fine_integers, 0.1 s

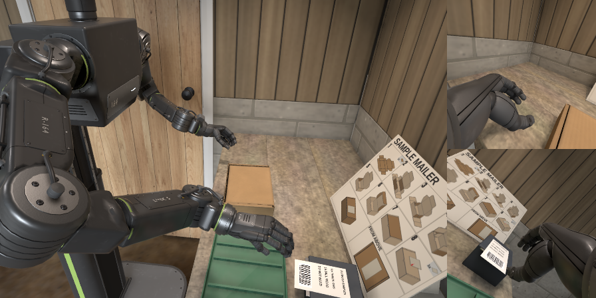R 538 -260 972, 57 -7 -82, 81 -10 57, 39, tips 13 14 104, 18 65 105, 4 65 105, -10 66 102, -23 68 91. L 394 253 943, 70 -36 -62, -49 -87 -6, 30, tips 13 -18 105, 17 -61 106, 3 -60 105, -11 -61 102, -23 -63 91. Base. Camera 465 -686 1440, -9 87 -48, 99 11 2
53848,-25959,97180,19692,17452,5515,3901,1272,1371,10406,1766,6519,10522,368,6546,10523,-1018,6637,10219,-2262,6809,9141,39366,25289,94320,25808,-7262,12803,3003,1286,-1790,10459,1742,-6061,10553,347,-6046,10508,-1068,-6069,10211,-2277,-6295,9142,0,0,0

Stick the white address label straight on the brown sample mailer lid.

55246,-25766,93546,18009,15854,7177,3926,1284,1343,10409,1763,6532,10523,367,6551,10526,-1021,6623,10217,-2268,6795,9143,39366,25268,94319,25807,-7261,12807,3029,1262,-1820,10462,1754,-6109,10507,350,-6052,10505,-1066,-6038,10186,-2279,-6299,9139,0,-1,-1
